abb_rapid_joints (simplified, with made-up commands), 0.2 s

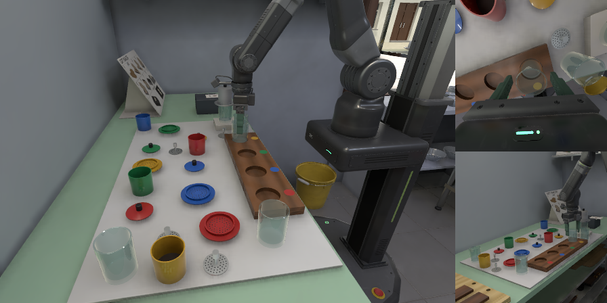R joints 3 37 109 -1 35 13, 439 -84 87, 0 0 -100, -26 -97 1, 80. Torso joints 481. Base. Camera 620 716 409, -15 -87 -46, -99 16 1
MoveAbsJ [2.7,36.9,108.5,-0.5,34.7,12.6], v10, fine, tool0;
g_MoveTo 80.0;
Set_torso [481.3];
Set_base [0.0,0.0,0.0];

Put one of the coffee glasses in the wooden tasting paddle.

MoveAbsJ [2.7,36.0,108.4,-0.5,35.7,12.6], v20, fine, tool0;
